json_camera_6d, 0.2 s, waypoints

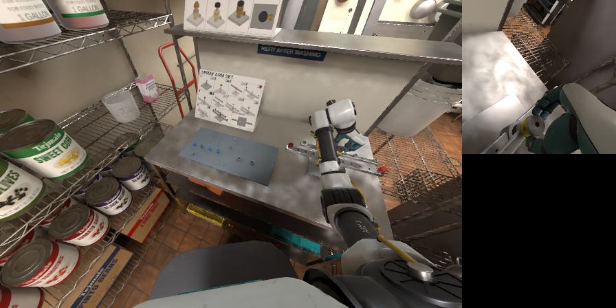R 482 -24 680, 1 66 75, 100 1 -1, 31, tips 14 23 124, 24 70 125, 6 70 125, -10 43 56, -22 42 51. Base. Camera 1524, 0 -65 -76
{"arm": {"position": [0.482, -0.024, 0.680], "rotation": [0.013, -0.755, 0.656, 1.000, 0.006, -0.013], "gripper": 0.031, "thumb": [0.014, 0.023, 0.124], "index": [0.024, 0.070, 0.125], "middle": [0.006, 0.070, 0.125], "ring": [-0.010, 0.043, 0.056], "little": [-0.022, 0.042, 0.051]}, "base": [0.000, 0.000, 0.000]}

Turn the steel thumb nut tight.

{"arm": {"position": [0.483, -0.025, 0.680], "rotation": [-0.454, -0.672, 0.585, 0.891, -0.346, 0.294], "gripper": 0.036, "thumb": [0.014, 0.022, 0.124], "index": [0.024, 0.071, 0.125], "middle": [0.006, 0.071, 0.125], "ring": [-0.010, 0.042, 0.058], "little": [-0.021, 0.041, 0.051]}, "base": [0.000, 0.000, 0.000]}
